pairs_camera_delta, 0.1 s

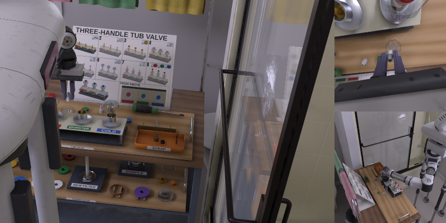R -358 -58 1504, -7 85 52, -100 -5 -5, 16. Base. Camera 1700, 7 -85 -52

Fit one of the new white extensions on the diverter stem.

position x=+29 y=+5 z=-46 rotation rx=-0.3 ry=+0.0 rz=-0.1 grip=-5 | base forward=+0 left=+0 turn_left=+0.0
